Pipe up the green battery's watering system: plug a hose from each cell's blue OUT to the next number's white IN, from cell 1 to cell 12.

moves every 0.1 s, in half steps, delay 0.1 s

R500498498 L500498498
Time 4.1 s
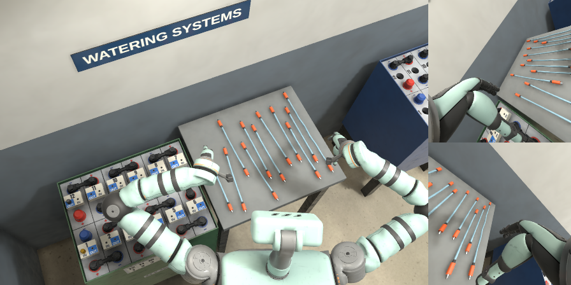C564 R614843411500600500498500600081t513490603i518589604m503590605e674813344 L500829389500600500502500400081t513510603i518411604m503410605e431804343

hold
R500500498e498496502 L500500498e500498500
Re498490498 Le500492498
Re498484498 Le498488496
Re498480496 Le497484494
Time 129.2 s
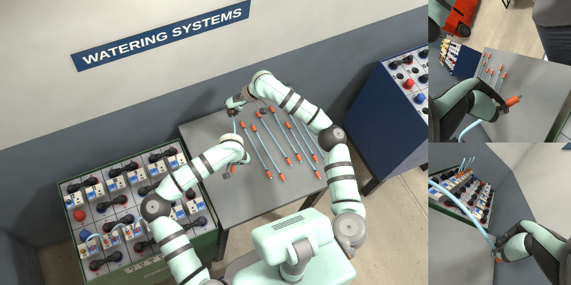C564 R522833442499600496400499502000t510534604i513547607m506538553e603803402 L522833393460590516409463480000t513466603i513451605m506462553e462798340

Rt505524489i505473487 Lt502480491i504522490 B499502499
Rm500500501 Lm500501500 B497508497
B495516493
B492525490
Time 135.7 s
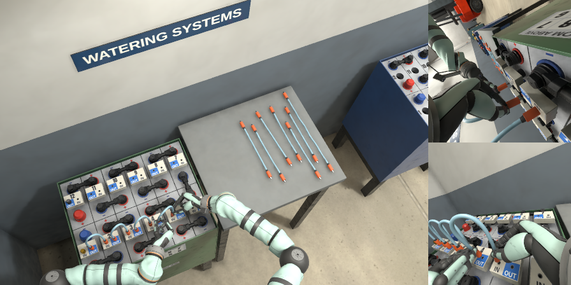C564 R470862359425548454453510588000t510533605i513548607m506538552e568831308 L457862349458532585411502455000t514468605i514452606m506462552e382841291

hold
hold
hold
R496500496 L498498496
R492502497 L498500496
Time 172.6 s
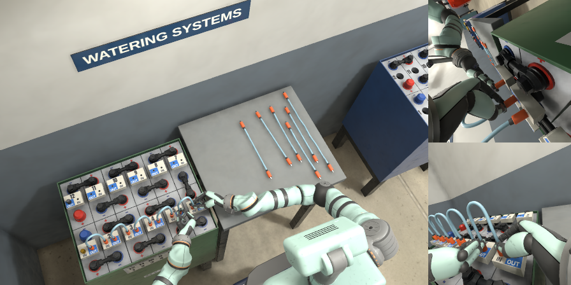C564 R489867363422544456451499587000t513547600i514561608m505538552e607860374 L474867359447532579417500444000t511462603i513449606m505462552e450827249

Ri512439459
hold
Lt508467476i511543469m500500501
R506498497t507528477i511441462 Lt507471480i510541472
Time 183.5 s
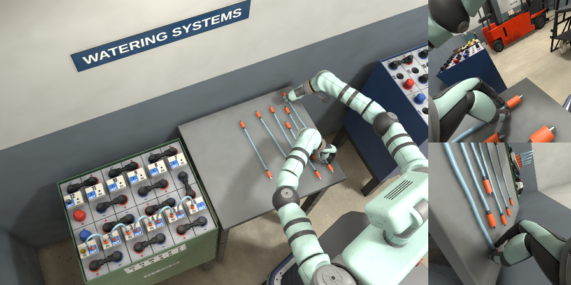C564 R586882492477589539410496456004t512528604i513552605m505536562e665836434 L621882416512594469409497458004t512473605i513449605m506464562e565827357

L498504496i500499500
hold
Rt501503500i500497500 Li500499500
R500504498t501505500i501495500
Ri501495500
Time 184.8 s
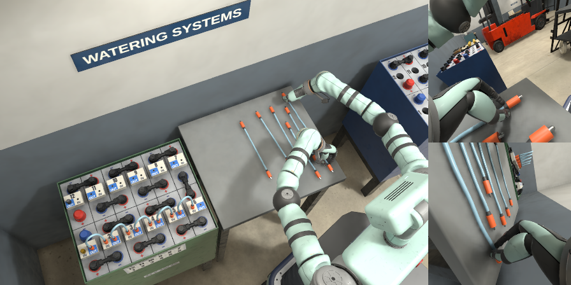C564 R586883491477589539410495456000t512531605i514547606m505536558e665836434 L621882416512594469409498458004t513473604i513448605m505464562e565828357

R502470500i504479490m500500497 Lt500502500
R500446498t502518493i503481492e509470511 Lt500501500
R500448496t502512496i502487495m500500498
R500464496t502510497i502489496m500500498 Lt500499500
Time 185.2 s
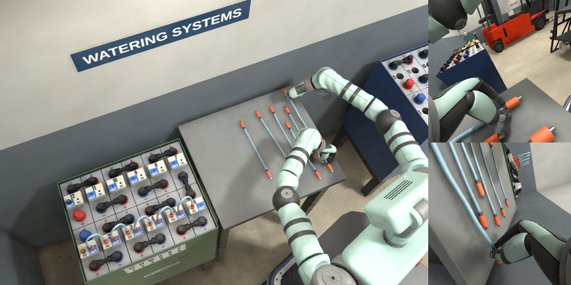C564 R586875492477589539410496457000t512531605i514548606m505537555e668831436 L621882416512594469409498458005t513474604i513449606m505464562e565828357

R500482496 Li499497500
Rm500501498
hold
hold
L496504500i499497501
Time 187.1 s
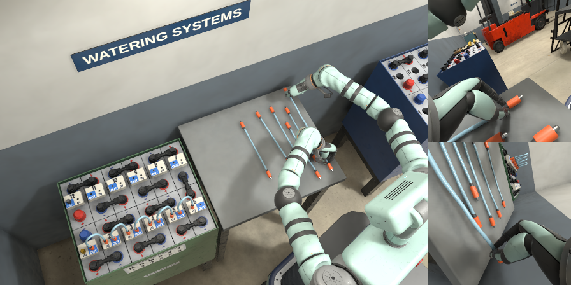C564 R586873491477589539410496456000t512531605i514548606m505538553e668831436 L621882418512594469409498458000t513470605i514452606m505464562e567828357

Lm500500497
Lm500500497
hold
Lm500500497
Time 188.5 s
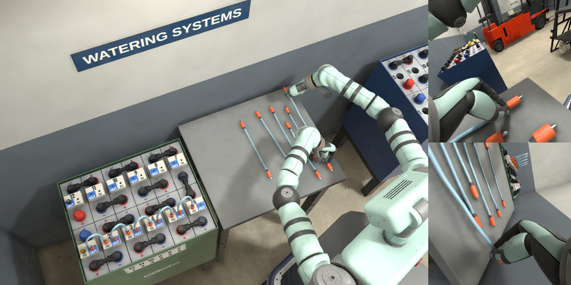C564 R586873492477589539410496456000t512531605i514548606m505538553e668831436 L620881417512594469409497458000t513470605i513453606m506462553e565827357

hold
hold
R500484496498500500500t502513496i502486495 L500484496t501487496i502513495e498486502
R498472496t503520492i503479491m500500501 L497468494504500502500t502480492i504520491m500500501e488476501
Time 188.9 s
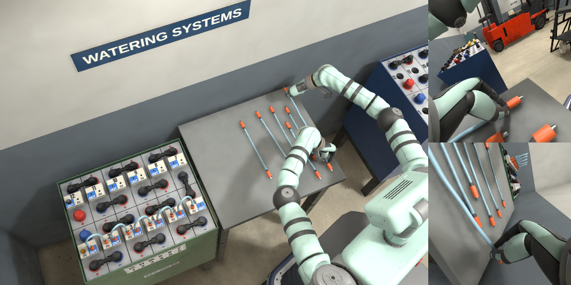C564 R586873492477589539410496456000t512531605i514548606m505538553e668831436 L620881417512594469409497458000t513470605i513453606m506462553e565827357

R495460494494500499500t503524489i504475488 L495456492506500503500t503476490i505524489e478472498
R493452491488500499500 L493448487509500505500i505524488
R488444483482500500500m500500499 L486438479515498507500t503473488i505526487
R484434475476502500500 L483426471519500510500t504469485i507530483m500500499
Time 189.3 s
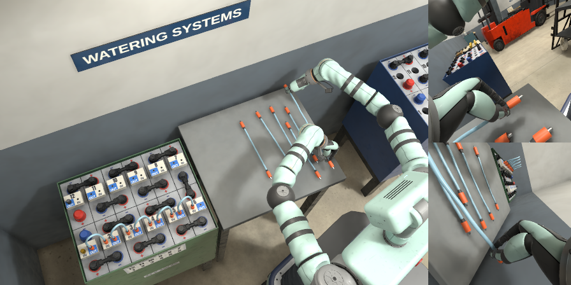C564 R585864491477592532410493457000t512532605i514547606m505538554e666827437 L619871416508596474410497457000t513470605i513453606m506462553e559820357

R481434466472502501500 L478424462521500512500t505465481i508534479
R478440458470504501500 L476428456521500514500t506462477i509537474
R475444450466504501500 L473434450524500516500t507459472i510540469
R477448444464506503500 L473438446526498516500t507456468i511543464e450426459
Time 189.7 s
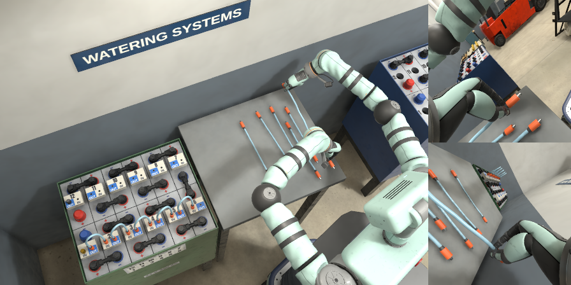C564 R579850481477597508409482462000t512532605i514548606m506538553e660819438 L613854407497600494410494456000t513469605i513453606m506462553e543802349

R476456438464508503500 L470444443526498516500e455426454
R480464434464508503500t504526488i505473486 L472452440526500516500
R481472427462510504500t505530484i506469482 L474458436526500516500
R485478425464510503500t505534481i507466479 L476466434524498516500
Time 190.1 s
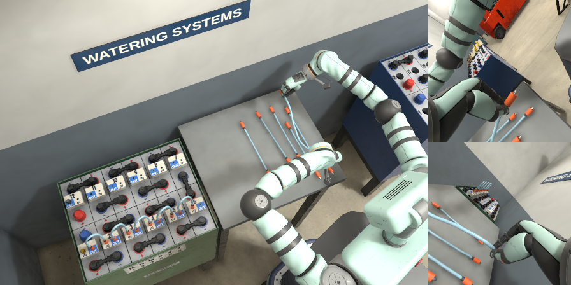C564 R575843469475596486408472473000t512532605i514547606m506538553e661819438 L607845397487598512411493454000t513467604i513452606m506462553e535790341

R491488431474508502500t506537477i508463474 L482478439519498512500
R496498442484506502500t507540473i509460470e524510500 L491488451513498509500
R499500466490502501500t508543469i511457465e512504499 L495494470
Rt508543468
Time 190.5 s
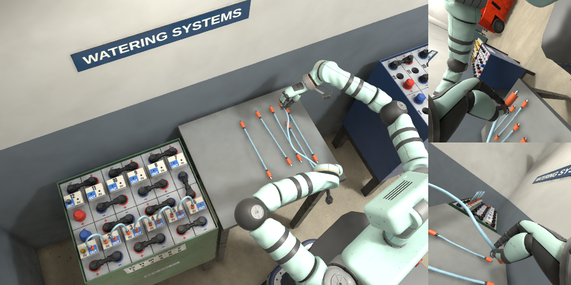C564 R573841455473592472407467484000t512532604i514547606m506538553e668821438 L604841385479595524413493452000t513467604i513452606m506462553e530781331

Rt507541471i510458468 Lt507459472i511543467
R500498498t506536478i508463475m500501499 Lt506464479i509538475m500499499
Rt505530484i507468482m500501498 Lt504470485i507533482m500499498
Rt503523490i505475488 Lt503477490i505526488
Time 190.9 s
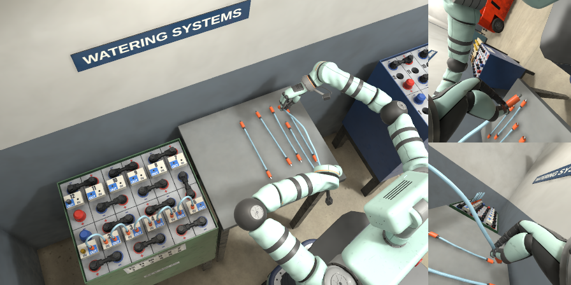C564 R573841454473591470407467484000t512532604i514547606m506538552e668822438 L604841385478595524413492452000t513468604i513452606m506462552e530780331

Rm500499500 Li505527488m500501500
B500501500
Lt503475489i505526487 B502508502
Li505526487m500500501 B505520506
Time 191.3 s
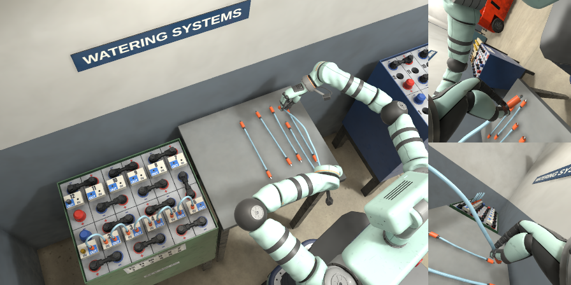C564 R573841454472591470407467484000t512531605i513547606m506538552e668822438 L604841385478595524413492452000t513470605i514454606m506462551e530780331

B508533509
B510543512
B512552514
B513557516
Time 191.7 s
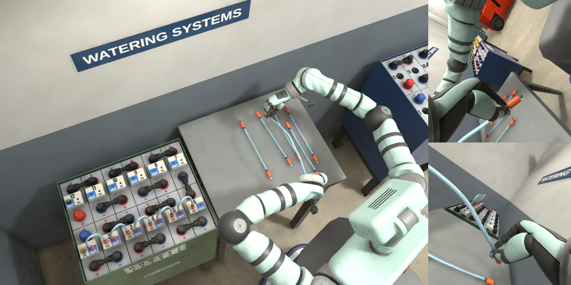C564 R549841442474592469408467481000t512531605i513547606m506537552e645822430 L583841374478595523415492449000t513470605i514454606m506462552e511780316

B513559516
B513557516
B512552515
B511545513
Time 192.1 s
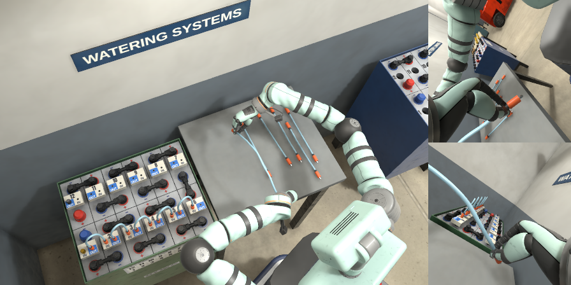C564 R521841425475592468409467476000t512531605i513547606m506537552e618822417 L558841359477595522417492444000t513470605i514454606m506462552e489780298

B508535509
B505523506
R510496503500500502500 B503510503
hold
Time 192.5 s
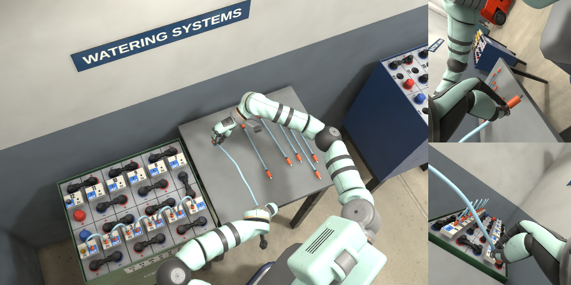C564 R508841416476592468409468474000t512531605i513547606m506537552e607822412 L546841351476595522418493443000t513470605i514454606m506462552e480780290

hold
hold
hold
R495496492
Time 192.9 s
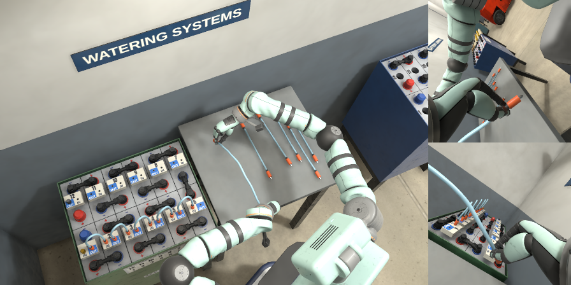C564 R510841418475591468409467474000t512531605i513547606m506537552e606822412 L548841353476595521418492443000t513470605i514454606m506462552e480780290

hold
hold
hold
Lt502476490i504524489m500500501
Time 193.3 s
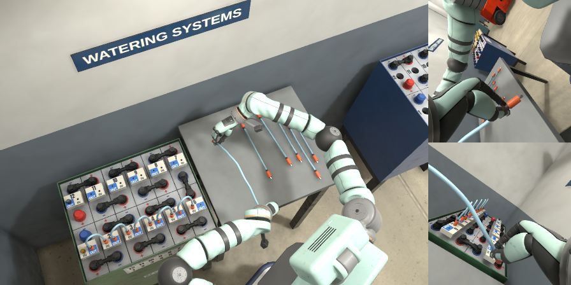C564 R509841418476592468409467474000t512531605i513547606m506537552e606822412 L547841352476595521418492443000t513470605i514454606m506462552e480780290

L500498496t501488495i502511495m500501504
Lt500504499i500495499m500502507
Lt500510499i499488499m500500505
Lt500512500i499488499m500499504
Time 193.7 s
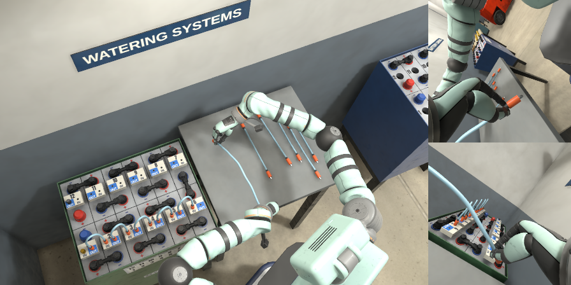C564 R509841418476592468409467474000t512531605i513547606m506537552e606822412 L547841352476595521418492443001t513471604i514451606m506464557e480780290

Lt500509500m499499503
Lt500503500i500497500
Lm500500502
R500496496 L500496496
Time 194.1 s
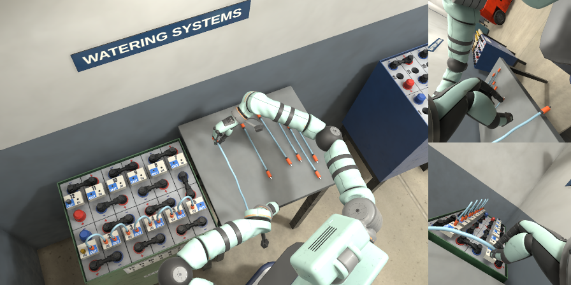C564 R509841418476592468409467474000t512531605i513547606m506537552e606822412 L547841352476595521418492443016t513480604i513441605m505463561e480780290

hold
L500494496m500501501
L502492496
L504484496
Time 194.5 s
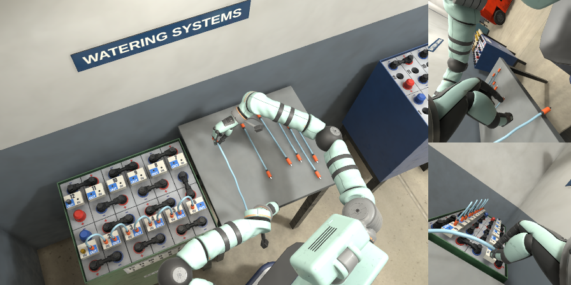C564 R509841418476592468409467474000t512531605i513547606m506537552e606822412 L547840352476595521418492443015t513480604i513441605m505463562e480780290

L504470496
L505452493
R502496496 L509434489
L513424487
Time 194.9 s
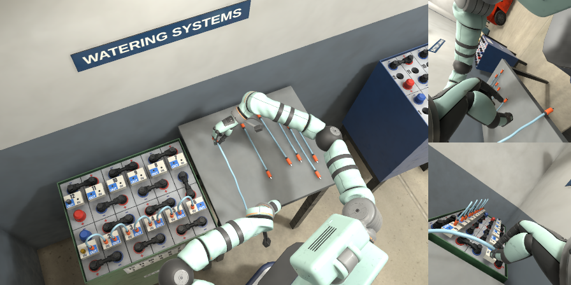C564 R509841418476592468409467474000t512531605i513547606m506537552e606822412 L548833351476595521418492443015t513480604i513441605m505464562e481776288

R504496496 L515420487
R504496496 L517426486
R504496496 L517438484
R505496493 L517454486
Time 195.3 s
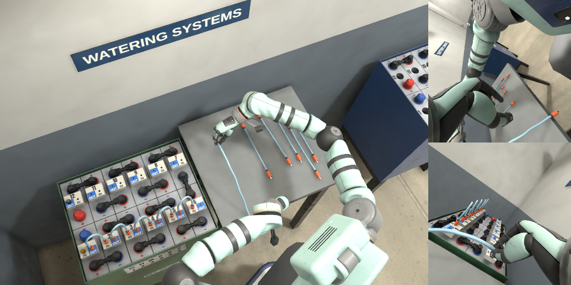C564 R510841417476592468409467474000t512531605i513547606m506537552e607822412 L552815348476595521418492443015t513480604i513441605m505464562e485764283

R505496493 L517470486
R505498493 L513480489
L507488493
L502494496
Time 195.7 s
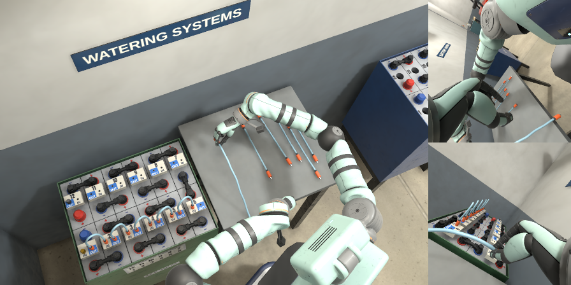C564 R511841417476592468409467474000t512531605i513547606m506537552e608822412 L555811347476595521418492443015t513480604i513441605m505464562e487762282

L500496496
hold
hold
L494522501498496496500t500495500i500504500
L487550507493492491500
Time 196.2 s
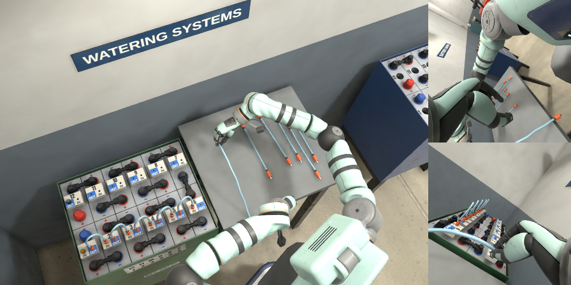C564 R510841417476592468409467474000t512531605i513547606m506537552e608822412 L555810347476595521418492443015t513480604i513441605m505464562e487761282

L481572514488488483500i500505500
L475584516486484475500t500496500i500504500
L473586517485482473500t500490497i501511497m500500499
L475582514485482473500t500499500i500502500m500499500
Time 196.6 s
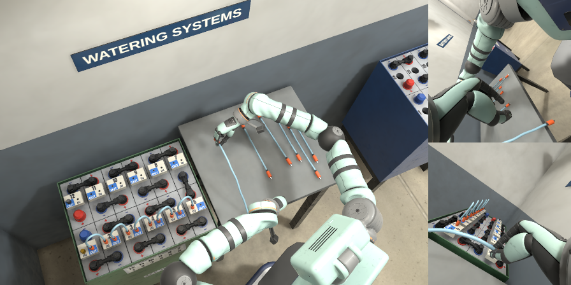C564 R511841417476592468409467474000t512531605i513547606m506537552e608822412 L551826350487598511423497436007t513475604i513446605m505464562e481772286

L477578514483482473500t500492497i501509497m500500499
L479576514484482475500t502481492i503518491m500500498
L479574512486482475500t500499500i500501500m500500501
L477576512485482473500t501494498i501505498m500500499e484574498
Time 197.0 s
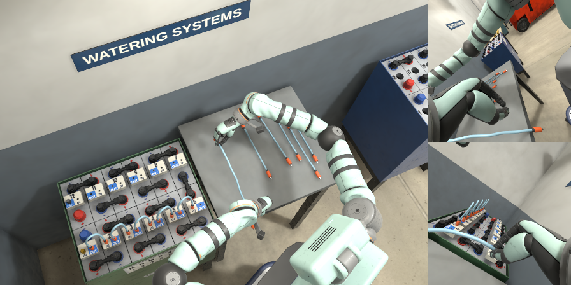C564 R510841417476592468409467474000t512531605i513547606m506537552e608822412 L546844353506600498433503426000t513466602i515457602m505464561e475789287

L477580514485482473500t499508503i498491503m500500502e488580497
L479580514486484475500m500500501
L483574510488486481500t500507502
L487564507491488487500t500503501i499497501
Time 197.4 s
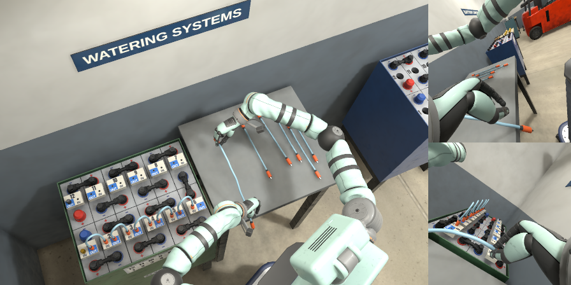C564 R510841417476592468409467474000t512531605i513547606m506537552e608822412 L542864357529595487445506417002t512471604i514450605m505464562e472810286

L492548505495494492500
L496532502
L498516500
L500506500
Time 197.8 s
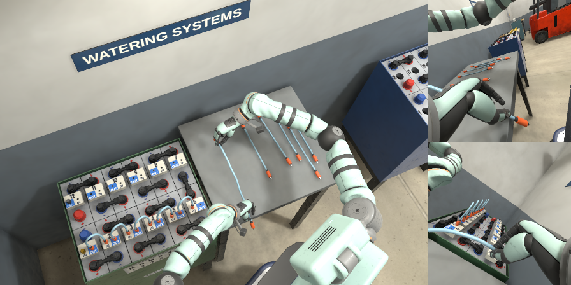C564 R510841417476592468409467474000t512531605i513547606m506537552e608822412 L540874358534593485449506414005t513473605i513448606m505464562e473817286

hold
L500498498
hold
hold
L511514493502500502500
